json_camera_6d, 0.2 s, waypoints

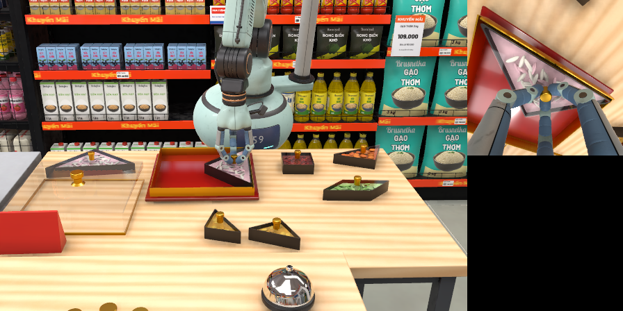R 0 6 1322, -1 92 40, 6 40 -92, 8, tips 0 -11 146, 12 7 146, -10 6 146. Base. Camera 1414, 0 -92 -40
{"arm": {"position": [0.000, 0.006, 1.322], "rotation": [0.998, -0.016, 0.053, 0.055, 0.399, -0.915], "gripper": 0.008, "thumb": [0.000, -0.011, 0.146], "index": [0.012, 0.007, 0.146], "middle": [-0.010, 0.006, 0.146]}, "base": [0.000, 0.000, 0.000]}

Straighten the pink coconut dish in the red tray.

{"arm": {"position": [0.000, 0.004, 1.321], "rotation": [0.998, -0.017, 0.053, 0.055, 0.400, -0.915], "gripper": 0.000, "thumb": [0.000, -0.005, 0.143], "index": [0.005, 0.002, 0.142], "middle": [-0.003, 0.001, 0.142]}, "base": [0.000, 0.000, 0.000]}
